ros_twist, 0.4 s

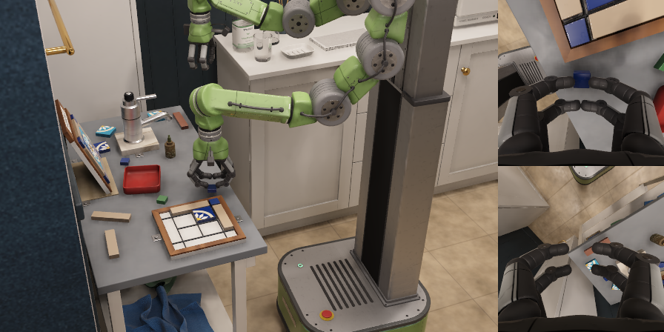R 421 -323 175, 0 0 -100, 47 88 0, 30, tips 18 -23 130, 18 23 131, -18 23 131, -18 -23 131. L 499 107 26, 0 0 -100, 97 -25 0, 18, tips 18 17 131, 18 -16 131, -18 -7 127, -18 8 127. Base. Camera 812 1578 1049, -23 -81 -54, -96 28 -1

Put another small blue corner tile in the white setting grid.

right_twist: {linear: {x: 0.000, y: 0.000, z: 0.000}, angular: {x: 0.00, y: 0.00, z: 0.00}}
right_gripper: {position: 0.029}
right_thumb: {thumb_x: 0.000, thumb_y: 0.000, thumb_z: 0.000}
right_index: {index_x: 0.000, index_y: 0.000, index_z: 0.000}
right_middle: {middle_x: 0.000, middle_y: 0.000, middle_z: 0.000}
right_ring: {ring_x: 0.000, ring_y: 0.000, ring_z: 0.000}
left_twist: {linear: {x: 0.120, y: 0.173, z: 0.067}, angular: {x: 0.00, y: -0.01, z: 0.23}}
left_gripper: {position: 0.003}
left_thumb: {thumb_x: 0.000, thumb_y: 0.010, thumb_z: 0.006}
left_index: {index_x: 0.000, index_y: -0.014, index_z: 0.007}
left_middle: {middle_x: 0.000, middle_y: -0.009, middle_z: 0.007}
left_ring: {ring_x: 0.000, ring_y: 0.014, ring_z: 0.007}
cmd_vel: {linear: {x: 0.000, y: 0.000}, angular: {z: 0.000}}
